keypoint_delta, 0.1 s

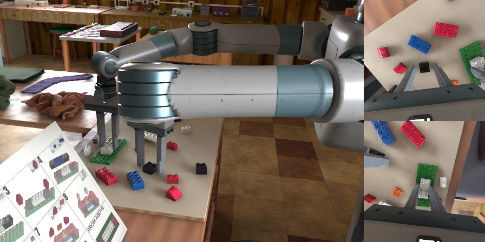R -214 541 1021, -1 100 -1, -98 -1 20, 30. L -73 547 910, 0 100 0, -86 0 51, 58. Base. Camera 580, 1 41 91, 100 -3 0

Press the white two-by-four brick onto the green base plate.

R500509500472500506531501494 L497501500502500501502500501 B500500500
